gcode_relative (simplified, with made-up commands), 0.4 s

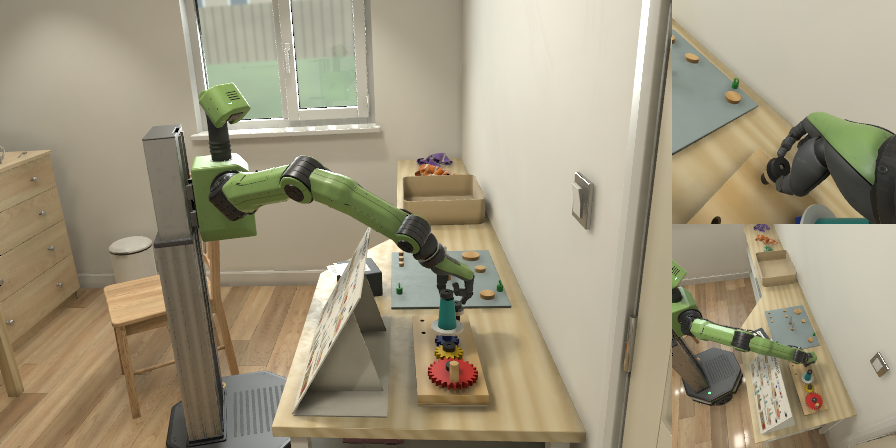R 579 -564 93, 1 3 -100, 100 -5 1, 14, tips 7 28 125, 22 69 125, 6 45 69, -11 41 61. Base. Camera 119 -1747 737, 14 94 -32, 98 -17 -6

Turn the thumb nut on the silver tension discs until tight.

G91 G1 X0.0 Y0.0 Z0.0 A0.0 B0.0 C0.0 S5.1
M100 (thumb) -7.8 8.5 -0.9
M100 (index) 8.6 -7.6 -0.9
